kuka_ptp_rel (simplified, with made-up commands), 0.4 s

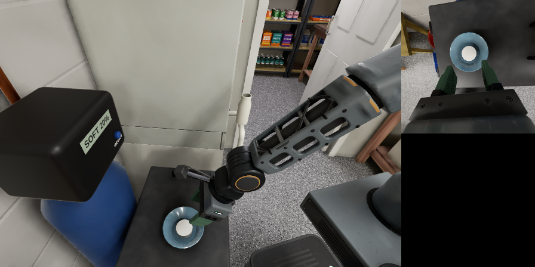R joints -74 34 107 0 10 -1, 204 514 123, 13 47 -88, 96 -27 0, 53. Torso joints 522. Camera -40 587 592, 74 -22 -64, -27 -96 2

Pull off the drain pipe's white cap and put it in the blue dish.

PTP_REL {A1 -0.03, A2 -1.90, A3 1.96, A4 -0.07, A5 -0.09, A6 0.10}
